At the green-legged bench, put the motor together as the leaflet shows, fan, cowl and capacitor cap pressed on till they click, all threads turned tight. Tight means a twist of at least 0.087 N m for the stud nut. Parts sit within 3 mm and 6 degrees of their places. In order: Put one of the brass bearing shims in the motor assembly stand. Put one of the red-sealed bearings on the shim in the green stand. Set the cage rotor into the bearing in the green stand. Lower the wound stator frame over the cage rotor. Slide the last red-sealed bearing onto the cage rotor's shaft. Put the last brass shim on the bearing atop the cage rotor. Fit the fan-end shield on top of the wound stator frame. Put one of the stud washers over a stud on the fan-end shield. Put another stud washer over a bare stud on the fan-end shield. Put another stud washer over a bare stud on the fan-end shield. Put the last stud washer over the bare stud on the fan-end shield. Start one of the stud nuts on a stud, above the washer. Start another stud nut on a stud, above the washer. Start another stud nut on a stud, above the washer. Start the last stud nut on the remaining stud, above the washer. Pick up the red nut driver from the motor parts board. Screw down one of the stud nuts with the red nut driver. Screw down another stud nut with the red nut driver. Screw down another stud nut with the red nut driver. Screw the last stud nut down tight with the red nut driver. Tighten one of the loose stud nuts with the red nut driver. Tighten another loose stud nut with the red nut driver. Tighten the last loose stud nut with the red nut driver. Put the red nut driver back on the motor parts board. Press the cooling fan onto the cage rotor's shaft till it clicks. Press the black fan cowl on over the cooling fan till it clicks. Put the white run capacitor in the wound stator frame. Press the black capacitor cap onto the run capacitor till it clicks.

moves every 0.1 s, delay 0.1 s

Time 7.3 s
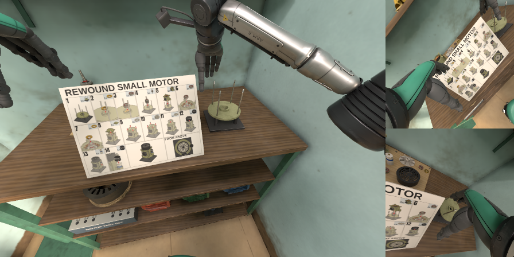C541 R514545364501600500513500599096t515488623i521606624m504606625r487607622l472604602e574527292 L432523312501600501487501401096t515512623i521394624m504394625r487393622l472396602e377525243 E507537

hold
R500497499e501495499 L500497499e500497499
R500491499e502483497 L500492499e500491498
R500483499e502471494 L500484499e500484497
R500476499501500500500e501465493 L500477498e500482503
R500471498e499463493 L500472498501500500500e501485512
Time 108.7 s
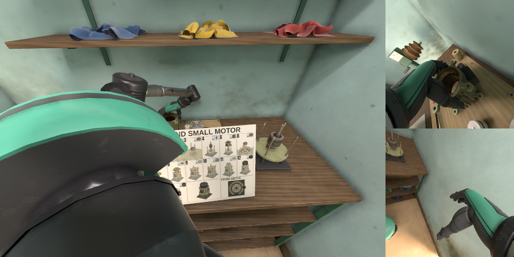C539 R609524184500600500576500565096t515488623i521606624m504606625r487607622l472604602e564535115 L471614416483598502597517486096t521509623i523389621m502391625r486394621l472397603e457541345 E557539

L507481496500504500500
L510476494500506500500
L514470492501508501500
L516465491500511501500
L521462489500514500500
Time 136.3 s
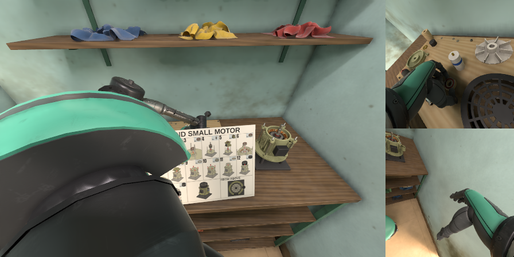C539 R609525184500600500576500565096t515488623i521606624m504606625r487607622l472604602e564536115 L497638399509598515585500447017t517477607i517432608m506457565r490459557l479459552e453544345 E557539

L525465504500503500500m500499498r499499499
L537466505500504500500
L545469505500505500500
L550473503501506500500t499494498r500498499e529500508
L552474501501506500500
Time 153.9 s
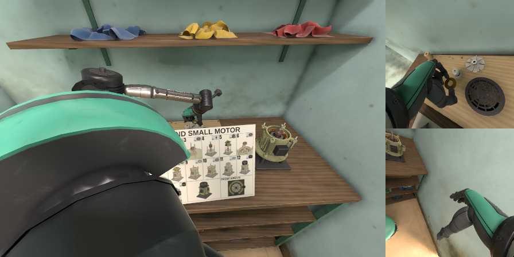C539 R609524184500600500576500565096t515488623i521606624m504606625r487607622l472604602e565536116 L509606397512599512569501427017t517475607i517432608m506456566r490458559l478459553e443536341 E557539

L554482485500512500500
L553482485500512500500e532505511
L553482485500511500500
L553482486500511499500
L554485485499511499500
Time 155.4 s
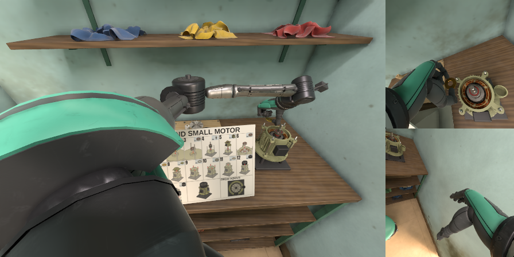C539 R609524184500600500576500565096t515488623i521606624m504606625r487607622l472604602e564536115 L590587374516599504528500404016t517475607i517432608m506456567r490459560l479459554e502542344 E557539

L525498493l500500499
L519499495t500497499i501504499
L513499496i500503499m500500501r500500501
L509500498500501500500t499497499l500500501
L505500499m500501502
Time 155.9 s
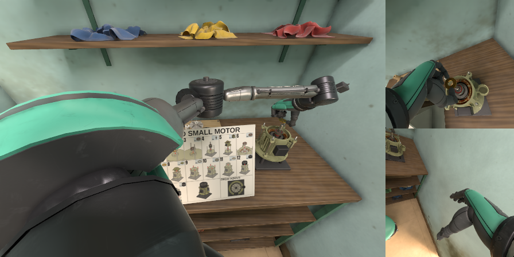C539 R609524184500600500576500565096t515488623i521606624m504606625r487607622l472604602e564536115 L600586371516599505527500404017t518475607i517432608m506456566r490458558l478459553e514542338 E557539

hold
hold
hold
L499501500
L499503499
L499504498
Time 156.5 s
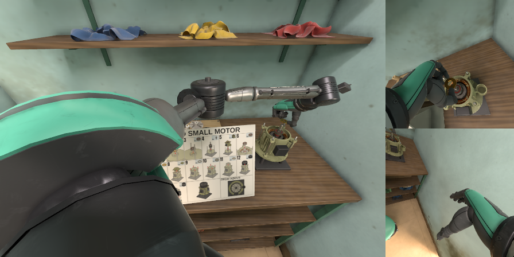C539 R609524184500600500576500565096t515488623i521606624m504606625r487607622l472604602e564536115 L601586370516599505526500404016t517475607i517432608m506457568r490458560l478459554e515542338 E557539

L499505499
L499506499
L499506500
L499506500
L499506500
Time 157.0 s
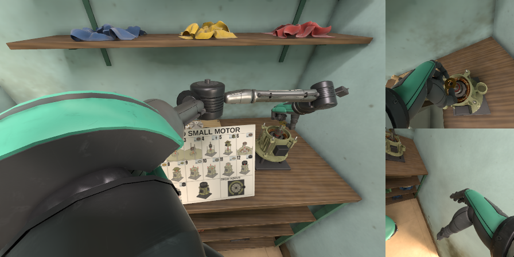C539 R609524184500600500576500565096t515488623i521606624m504606625r487607622l472604602e564536115 L601589370516599505526500403016t517475607i517432608m506457568r490458560l478459554e514543338 E557539

L500506500
L500505500e501499500
L500505500e501499500
L500505500
L500506500
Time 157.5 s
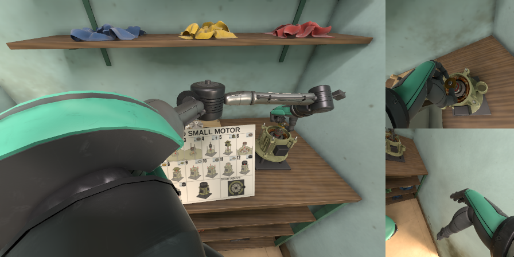C539 R609524184500600500576500565096t515488623i521606624m504606625r487607622l472604602e564536115 L601592370516599505526500404016t517475607i517432608m506457568r490458560l478459554e514544338 E557539

L500506500
L500505500
L500505499
L500506499
L499506500
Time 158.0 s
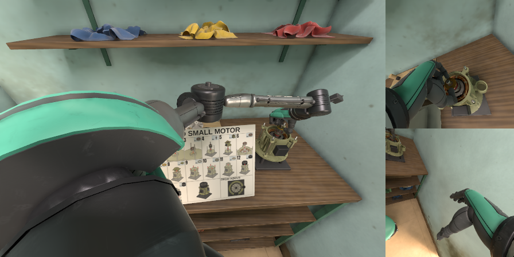C539 R609524184500600500576500565096t515488623i521606624m504606625r487607622l472604602e564536115 L601595370516599505526500404016t517475607i517432608m506457568r490458560l478459554e514545337 E557539

L499506500
L500506500
L500505500
L500505500
L500505500
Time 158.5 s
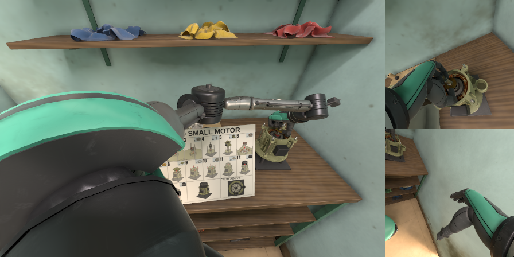C539 R609524184500600500576500565096t515488623i521606624m504606625r487607622l472604602e564536115 L601598370516599505526500404016t517475607i517432608m506457568r490458560l478459554e514547337 E557539

L500504500
hold
hold
Lt500498499r500501501
Lt500499500i500501500r500500501
Lt500501500i500499500r500499500
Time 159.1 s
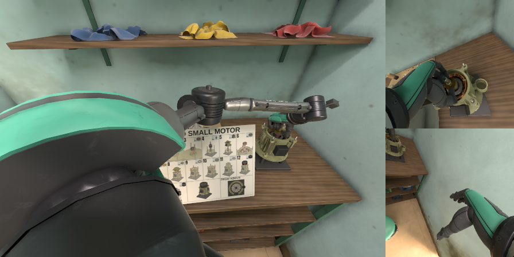C539 R609524184500600500576500565096t515488623i521606624m504606625r487607622l472604602e564536115 L601600370516599505526500404016t517475607i517432608m506457568r490458560l478459554e514547337 E557539

Lt500502500i500498500r500499499
Lt500503500i500497500
Lt499503500i499496500m500500501r500501501l500500501
Lt500502500m500500504r500502503l500500502
Lm500500505
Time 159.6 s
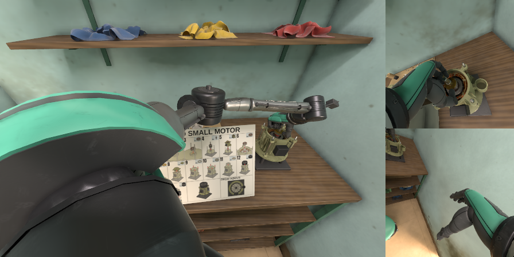C539 R609524184500600500576500565096t515488623i521606624m504606625r487607622l472604602e564536115 L601600370516599505526500404021t517478607i517429608m506457568r490458560l478459554e514547337 E557539

Lm500500505r500501504
Lr500501503l500500502
L500499500r500500502
L500495500m500500501r500500502
L500490500l501502502
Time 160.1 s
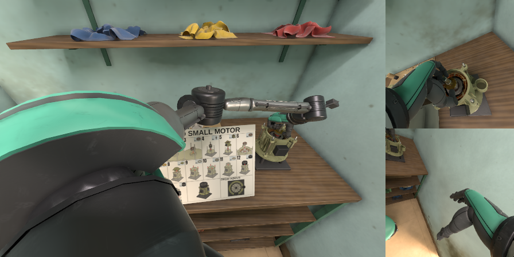C539 R609524184500600500576500565096t515488623i521606624m504606625r487607622l472604602e564536115 L601600370516599505526500404022t517479607i516427608m506457574r490460565l478459557e514547337 E557539

L500487500
L500488499
Ll500500501
L500497500
hold
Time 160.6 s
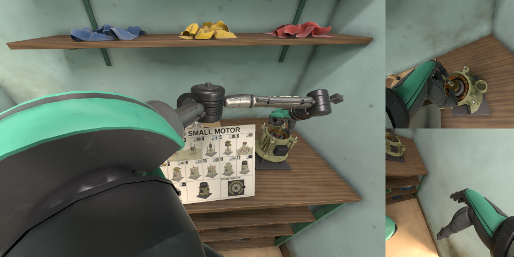C539 R609524184500600500576500565096t515488623i521606624m504606625r487607622l472604602e564536116 L601595370516599505526500404022t517479607i516427608m506457574r490460566l479461560e514546338 E557539

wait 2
Lt500502503i500497505m500500504
Lt501510512i501487514m499495522
Lt502521517i503475516m498478542
Lt501528513i504472510m499446545
Lt500523505i505484503m499447529
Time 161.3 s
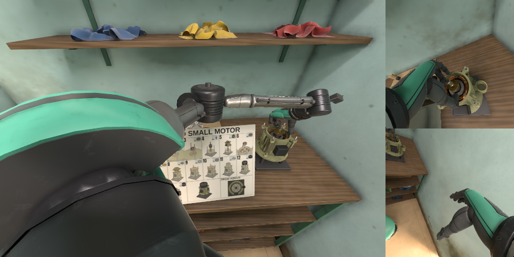C539 R609524184500600500576500565096t515488623i521606624m504606625r487607622l472604602e564536115 L601595370516599505526500404051t518493622i518407624m504447606r490460566l479461560e514546337 E557539

Lt497512500i505494500m502458510
Lt497505499i504498500m502481500
hold
hold
L495493502500499500500t500498501i500503501m500503500
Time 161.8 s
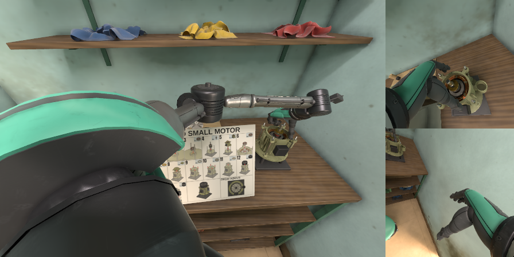C539 R609524184500600500576500565096t515488623i521606624m504606625r487607622l472604602e564536115 L601595370516599505526500404096t515512623i524395625m506395625r490460566l479461560e514546337 E557539

L490486504500498500500t500492501i500508500m500509500
L481481509500496500500t500488501i500511500m500512500e486490510
L472483512500495501500t500487501i500510500m500512500
L461491517500493501500i500510499m500512500
L454500519499492502500i500505500m500505500
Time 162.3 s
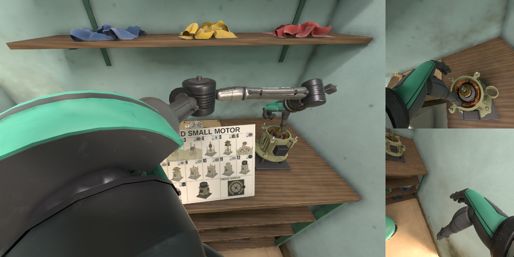C539 R609524184500600500576500565096t515488623i521606624m504606625r487607622l472604602e564536116 L592588374515599506532501405076t515499627i524408626m506407625r490460566l479461560e509543341 E557539

L449507521499491502500t500498498i500504500m500505500
L448509521499491502500t500500499m500501500
L447511520499490502500t500498500i500505500m500504500r500500499l500500499e460500509
L448510518499490501500i500502500m500502500r499500500l501500500e461498507
L448512517499490501500i500499500m500501500e461498505
